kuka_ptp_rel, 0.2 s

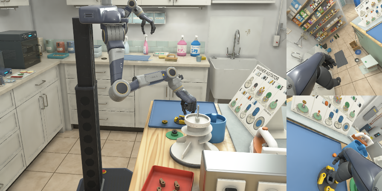R joints 72 35 -95 99 3 -76 61, 480 -276 54, 0 0 -100, 86 -51 0, 9, tips 15 30 124, 15 64 125, 6 44 71, -10 39 63, -21 39 58. L joints 104 74 -34 116 94 -110 5, 281 421 406, 0 0 -100, -100 0 0, 40, tips 15 -19 124, 21 -74 125, 4 -75 125, -12 -75 122, -27 -77 109. Torso joints 745. Base. Camera 211 -1601 635, 2 94 -34, 100 -2 0

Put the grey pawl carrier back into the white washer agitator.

R: PTP_REL {A1 -4.96, A2 -3.72, A3 4.75, A4 1.61, A5 -6.69, A6 -12.52, A7 10.84}
R: GRIP(23.5)
R: SET_thumb({thumb_x 0.0, thumb_y -3.5, thumb_z 0.0})
R: SET_index({index_x 0.5, index_y 3.2, index_z 0.0})
R: SET_middle({middle_x 0.3, middle_y -0.2, middle_z 1.2})
R: SET_little({little_x -0.2, little_y -0.2, little_z 1.1})
L: PTP_REL {A1 -0.02, A2 -0.01, A3 -0.04, A4 -0.03, A5 -0.05, A6 0.02, A7 -0.03}
L: GRIP(40.2)
